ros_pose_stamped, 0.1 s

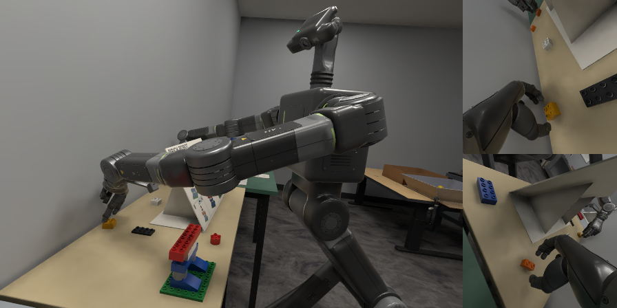R 422 -540 45, 16 4 -99, -24 97 0, 42, tips 15 18 124, 24 75 125, 6 75 125, -10 41 66, -21 39 60. L 621 -51 43, 37 1 -93, -2 100 0, 49, tips 15 -14 124, 24 -78 125, 6 -79 125, -10 -40 66, -22 -39 59. Base. Camera 362 688 390, -15 -98 -16, -99 13 10
right_pose: {position: {x: 0.4218, y: -0.5405, z: 0.0451}, orientation: {x: -0.121, y: 0.989, z: 0.011, w: 0.081}}
right_gripper: {position: 0.0421}
right_thumb: {thumb_x: 0.0152, thumb_y: 0.0180, thumb_z: 0.1241}
right_index: {index_x: 0.0240, index_y: 0.0749, index_z: 0.1251}
right_middle: {middle_x: 0.0062, middle_y: 0.0753, middle_z: 0.1248}
right_ring: {ring_x: -0.0099, ring_y: 0.0407, ring_z: 0.0661}
right_little: {little_x: -0.0215, little_y: 0.0393, little_z: 0.0595}
left_pose: {position: {x: 0.6207, y: -0.0505, z: 0.0431}, orientation: {x: -0.008, y: 0.982, z: 0.002, w: 0.190}}
left_gripper: {position: 0.0491}
left_thumb: {thumb_x: 0.0148, thumb_y: -0.0144, thumb_z: 0.1241}
left_index: {index_x: 0.0237, index_y: -0.0782, index_z: 0.1254}
left_middle: {middle_x: 0.0061, middle_y: -0.0787, middle_z: 0.1253}
left_ring: {ring_x: -0.0099, ring_y: -0.0399, ring_z: 0.0657}
left_little: {little_x: -0.0215, little_y: -0.0394, little_z: 0.0592}
base: {forward: 0.0000, left: 0.0000, turn_left: 0.000}

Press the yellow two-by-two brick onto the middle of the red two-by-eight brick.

right_pose: {position: {x: 0.4217, y: -0.5401, z: 0.0451}, orientation: {x: -0.120, y: 0.989, z: 0.011, w: 0.081}}
right_thumb: {thumb_x: 0.0153, thumb_y: 0.0181, thumb_z: 0.1241}
right_index: {index_x: 0.0240, index_y: 0.0748, index_z: 0.1251}
right_middle: {middle_x: 0.0062, middle_y: 0.0751, middle_z: 0.1248}
right_ring: {ring_x: -0.0099, ring_y: 0.0406, ring_z: 0.0657}
right_little: {little_x: -0.0209, little_y: 0.0393, little_z: 0.0589}
left_pose: {position: {x: 0.6206, y: -0.0504, z: 0.0429}, orientation: {x: -0.008, y: 0.982, z: 0.002, w: 0.190}}
left_gripper: {position: 0.0492}
left_thumb: {thumb_x: 0.0148, thumb_y: -0.0138, thumb_z: 0.1241}
left_index: {index_x: 0.0236, index_y: -0.0782, index_z: 0.1252}
left_middle: {middle_x: 0.0061, middle_y: -0.0789, middle_z: 0.1254}
left_ring: {ring_x: -0.0100, ring_y: -0.0403, ring_z: 0.0650}
left_little: {little_x: -0.0209, little_y: -0.0394, little_z: 0.0588}
base: {forward: 0.0001, left: 0.0002, turn_left: 0.000}
